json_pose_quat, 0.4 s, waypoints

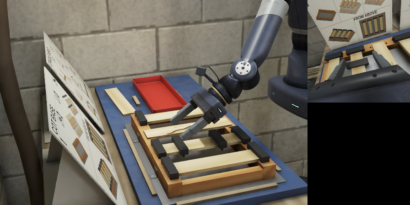R 660 201 121, 81 -10 -57, -12 -99 0, 83. Base. Camera 1081 1092 617, -33 -86 -39, -93 38 -4
{"arm": {"position": [0.660, 0.201, 0.121], "rotation": [0.029, 0.886, -0.051, 0.460], "gripper": 0.083}, "base": [0.000, 0.000, 0.000]}

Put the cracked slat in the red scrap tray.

{"arm": {"position": [0.596, 0.129, 0.121], "rotation": [0.028, 0.905, -0.053, 0.420], "gripper": 0.070}}
